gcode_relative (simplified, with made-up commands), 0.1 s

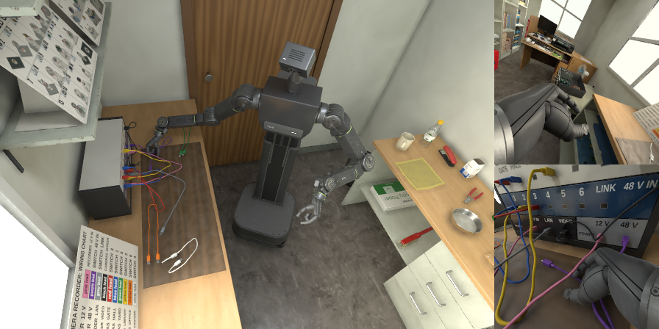R 248 -686 18, 56 41 -72, 59 -81 0, 14, tips 13 21 105, 13 57 106, 5 37 62, -8 34 55, -18 33 50. L 501 180 202, 56 -74 -37, -76 -64 11, 13, tips 13 -21 104, 13 -57 105, 5 -36 63, -8 -34 55, -18 -33 50. Base. Camera 1190 46 1282, -64 -12 -76, -28 96 8

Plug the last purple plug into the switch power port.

T1 G91 G1 X4.6 Y3.7 Z-0.1 A0.0 B0.0 C0.0 S13.5
T2 G91 G1 X0.0 Y0.0 Z0.0 A0.0 B0.0 C0.0 S13.3
